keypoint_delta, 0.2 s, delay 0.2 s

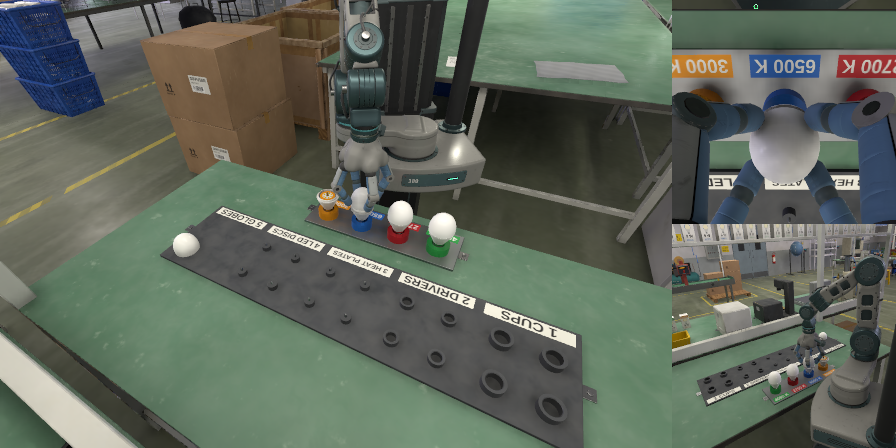R 50 484 654, 0 100 0, 29 0 -96, 52, tips 0 -35 157, 36 0 157, 0 37 157, -36 0 157. Base. Camera 575, -2 66 75, 100 3 0

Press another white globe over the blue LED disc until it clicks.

R499509500505501486496501515t500514495i479501492m500477491r521501492 B500500500
